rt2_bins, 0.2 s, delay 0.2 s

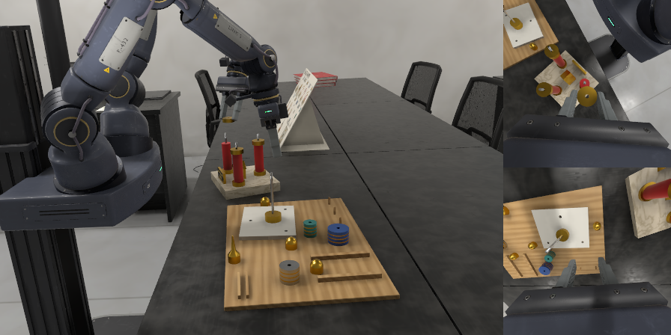R 504 -56 170, 15 -7 -99, 0 100 -7, 42. L 367 243 203, -23 -38 -90, -85 52 0, 37. Base. Camera 481 -1149 483, -4 95 -31, 100 2 -6

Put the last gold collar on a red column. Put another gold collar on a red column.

0 134 98 127 128 133 156 159 128 128 128 128 128 128 185 128 128 128
